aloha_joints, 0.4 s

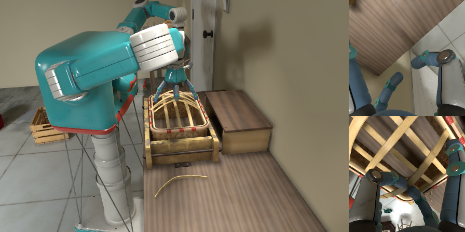R joints 110 42 -84 116 -71 78 -10, 340 -58 206, 0 -1 -100, 24 -97 1, 6, tips 0 -9 111, 76 0 122, 0 10 111, -76 0 121. L joints 91 108 -76 135 -69 87 -119, 296 385 226, 0 0 -100, -97 -25 0, 21, tips 0 17 111, 96 0 109, 0 -17 111, -96 0 109. Torso joints 393. Base. Camera 467 -929 628, -14 86 -49, 99 14 -3
[1.587, 1.893, -1.324, 2.361, -1.204, 1.512, -2.083, 0.17, 0.000, 0.017, 0.111, 0.096, 0.000, 0.109, 0.000, -0.017, 0.111, -0.096, 0.000, 0.109, 1.914, 0.725, -1.460, 2.024, -1.239, 1.365, -0.169, 0.05, 0.000, -0.009, 0.111, 0.076, 0.000, 0.122, 0.000, 0.010, 0.111, -0.076, 0.000, 0.121, 0.393, 0.000, 0.000, 0.000]

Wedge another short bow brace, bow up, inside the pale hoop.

[1.587, 1.893, -1.324, 2.361, -1.203, 1.512, -2.083, 0.17, 0.000, 0.017, 0.111, 0.096, 0.000, 0.109, 0.000, -0.017, 0.111, -0.096, 0.000, 0.108, 1.899, 0.706, -1.467, 2.020, -1.254, 1.350, -0.168, 0.00, 0.000, -0.002, 0.106, 0.075, 0.000, 0.122, 0.000, -0.002, 0.103, -0.076, 0.000, 0.122, 0.393, 0.000, 0.000, 0.000]
